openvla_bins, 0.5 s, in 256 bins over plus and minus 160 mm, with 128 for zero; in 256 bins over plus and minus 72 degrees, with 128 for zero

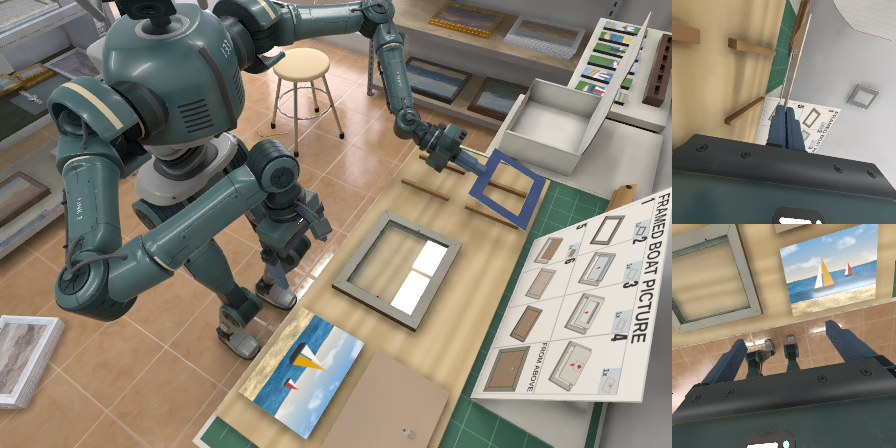R -60 60 739, 14 69 71, -53 66 -53, 110. L 345 -130 992, 82 55 -12, 24 -53 -81, 1. Base. Camera 792, -2 -63 -78

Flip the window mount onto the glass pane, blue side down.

128 128 128 128 128 128 255 102 117 87 64 98 135 3 128 128 128
